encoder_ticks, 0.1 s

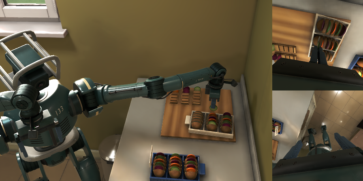R joints 152 18 -110 85 -33 99 -119, 348 -57 377, 0 0 -100, 0 -100 0, 110. L joints 111 43 98 42 62 87 -38, 297 753 118, -2 1 -100, 72 -70 -2, 4. Torso joints 341. Base. Camera 1137 -95 1136, -70 36 -62, 50 86 -7
3781,2256,792,3021,1676,3179,694,110,3316,2539,3158,2528,2751,3035,1619,4,341,0,0,2048

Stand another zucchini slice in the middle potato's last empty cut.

3781,2257,792,3021,1676,3179,694,110,3309,2536,3165,2535,2755,3026,1617,4,341,0,0,2048
